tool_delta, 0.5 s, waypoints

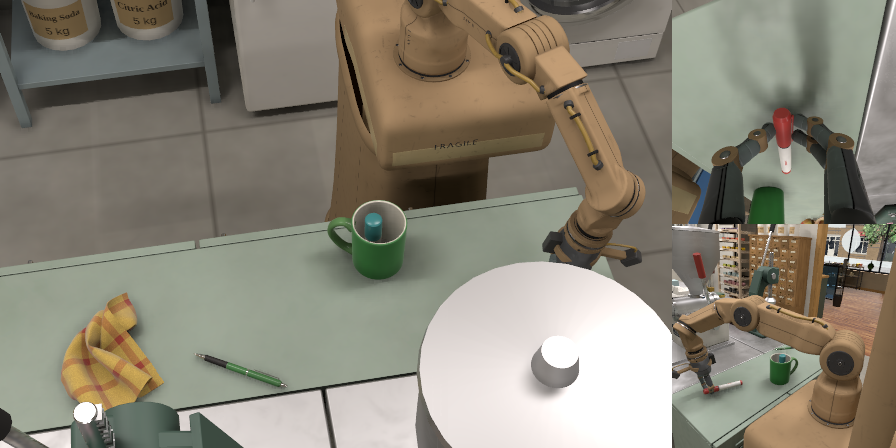R 294 1268 810, -20 98 2, -6 0 -100, 14, tips 0 -15 122, 10 14 123, -10 14 123. Camera 1295, -1 81 59, 100 1 0

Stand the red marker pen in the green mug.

R461493431491532508486t500512495i500489496m500492498
